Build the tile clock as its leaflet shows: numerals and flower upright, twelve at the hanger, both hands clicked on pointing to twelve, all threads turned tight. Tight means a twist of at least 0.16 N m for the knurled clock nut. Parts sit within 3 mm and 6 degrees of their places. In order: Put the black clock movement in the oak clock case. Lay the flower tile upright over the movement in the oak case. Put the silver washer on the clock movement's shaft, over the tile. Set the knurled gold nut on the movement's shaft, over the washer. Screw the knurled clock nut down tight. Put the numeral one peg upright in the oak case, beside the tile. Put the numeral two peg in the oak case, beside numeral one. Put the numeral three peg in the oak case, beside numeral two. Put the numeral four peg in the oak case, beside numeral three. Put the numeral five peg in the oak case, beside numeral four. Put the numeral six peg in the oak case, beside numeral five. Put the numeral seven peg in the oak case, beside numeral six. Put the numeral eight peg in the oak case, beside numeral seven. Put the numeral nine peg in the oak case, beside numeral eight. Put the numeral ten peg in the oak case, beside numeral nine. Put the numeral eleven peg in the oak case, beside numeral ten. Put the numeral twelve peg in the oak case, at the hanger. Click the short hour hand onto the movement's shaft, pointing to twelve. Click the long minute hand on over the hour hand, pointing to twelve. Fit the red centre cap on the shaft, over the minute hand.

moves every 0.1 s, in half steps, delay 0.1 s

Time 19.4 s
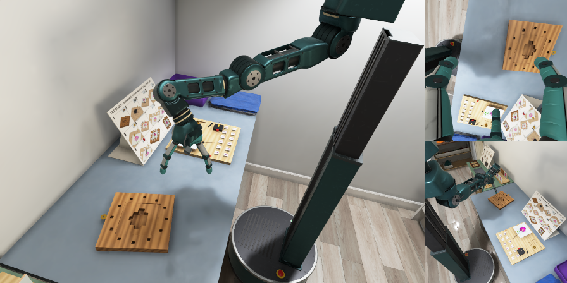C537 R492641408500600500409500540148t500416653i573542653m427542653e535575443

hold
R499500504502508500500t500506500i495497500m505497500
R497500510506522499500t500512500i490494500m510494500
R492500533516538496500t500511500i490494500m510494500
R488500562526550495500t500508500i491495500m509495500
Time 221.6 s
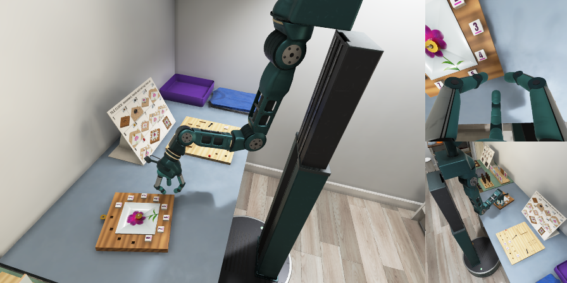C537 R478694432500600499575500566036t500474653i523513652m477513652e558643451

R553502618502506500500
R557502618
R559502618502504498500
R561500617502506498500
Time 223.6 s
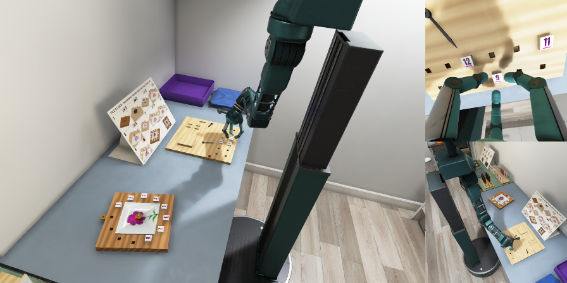C537 R547704537500600499585501553036t500474653i523513652m477513652e562637482

R500518498
R500506500
hold
hold
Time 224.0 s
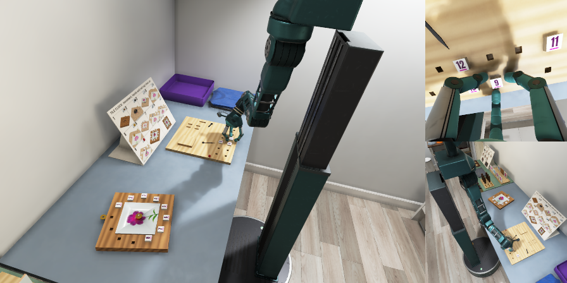C537 R547707537500600500585500553036t500474653i523513652m477513652e562637482

Rt500506500i496498500m504498500
R500502502
Rm504498500
Rt500506500i496498500m504498500
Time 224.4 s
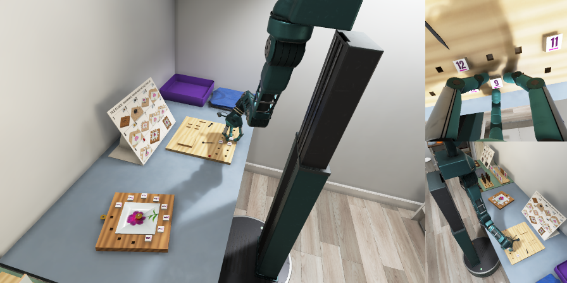C537 R546707537500600500585500553028t500478653i520511652m480512652e562637482

Ri496498500m504498500
Rt500501499i496498500m504498500
Rt500504498i498499499m502499499
Rt500507497i494497497m506497497
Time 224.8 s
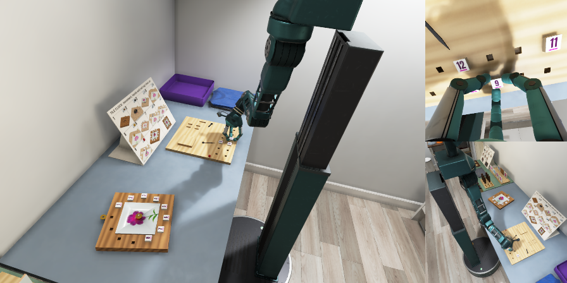C537 R546707537500600500585500553024t500479653i517510653m483510653e562637482

Rt500511496i491495495m509494495
Rt500511496i490494495m510494495
hold
hold
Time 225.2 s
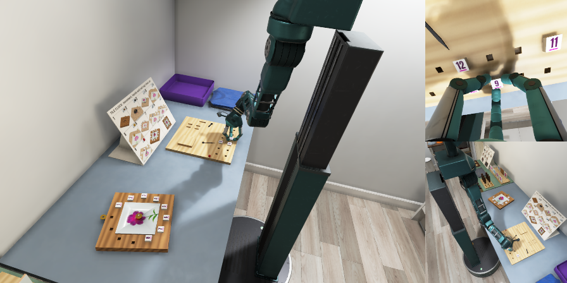C537 R546707537500600500585500553022t500481653i516510652m484510652e562637482

hold
hold
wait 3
R502478500
R498452496502502498500
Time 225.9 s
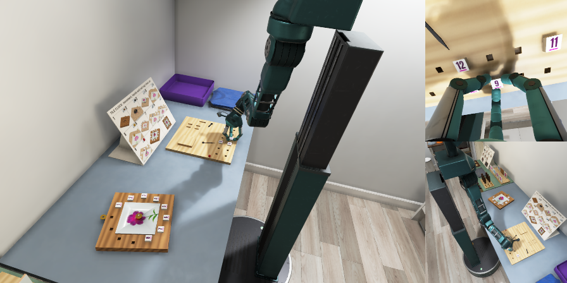C537 R546707537500600499585500553022t500481653i517510652m484509652e562637482

R480432482510508499500
R457424461518514500500
R434436438512508501500
R414458420502498502500
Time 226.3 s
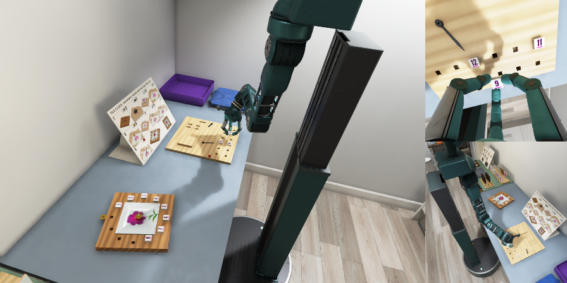C537 R540692532501600508588495547022t500481653i517510652m484509652e561641468

R403480413490488501500
R402494411484482500500
R406500409488484499500
R407502403494490501500
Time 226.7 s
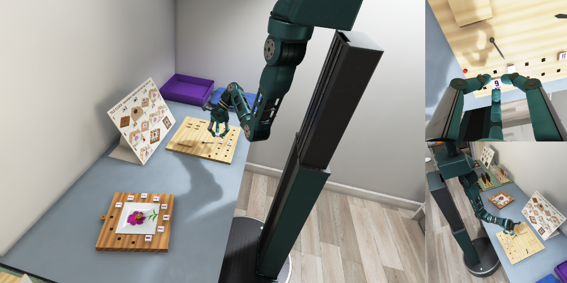C537 R520688513501600502583498555022t500481653i517510652m484509652e559642460

R409500398496494502500
R413500396498496502500
R415500396498496502500
R417502395498496502500
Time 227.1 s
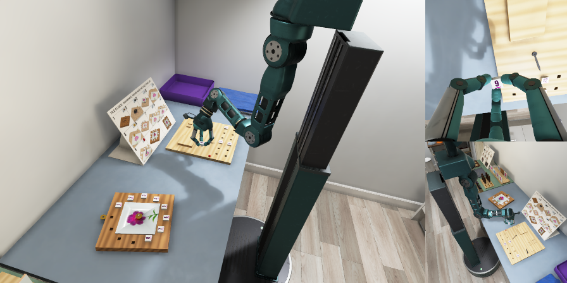C537 R500688491502600501581498559022t500481653i517510652m484509652e560643455

R420502393498494502500i491493495m509493495
R424500391498494502500i491493495m509493495
R427500386498496502500i491493495m509493495
R431500384498496502500i491493495m509493495
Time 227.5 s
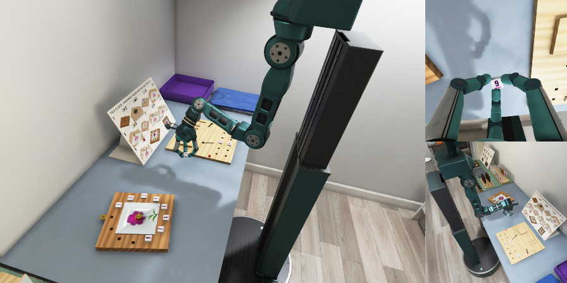C537 R483688468501600501578498562022t500481653i516510652m484509652e556642454

R435500381498494502500i491493495m509493495
R439500379498494502500i491493495m509493495
R445500378498494502500i491493495m509493495
R450500375498494502500i491493495m509493495
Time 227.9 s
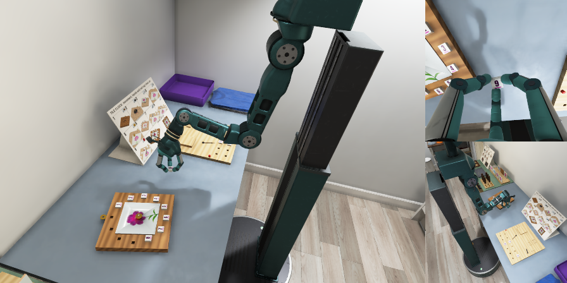C537 R470688442501600501576498565021t500481653i516509652m484509652e546641451

R456500372498494502500i491493495m509493495
R462500370498494502500i491493495m509493495
R468500369498494500500i491493495m509493495
R474500368498494500500i492493495m509493495
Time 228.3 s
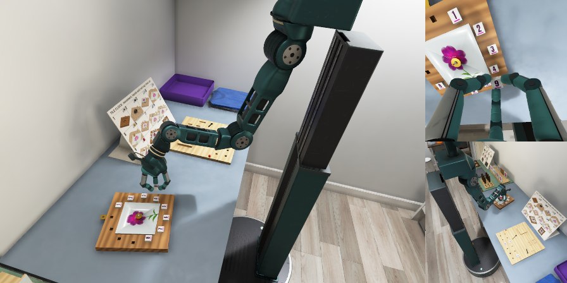C537 R461688414501600501573499569021t500481653i516509652m484509652e535637443

R482498367498494502500i492493495m509493495
R489500366498494502500i492493495m509493495
R496506373498494500500i492493496m509493496
R500514389i492493496m508493496
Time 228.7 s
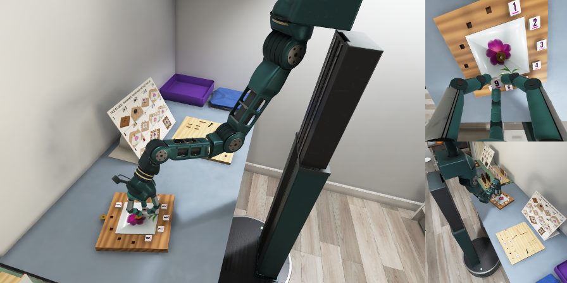C537 R457689386501600501570499572021t500481653i516510651m484509652e525631429

R503522423498496502500i492493496m508493496
R503526457i492493496m509493495
R502518484i492492496m509493495
Ri492492496m509493495
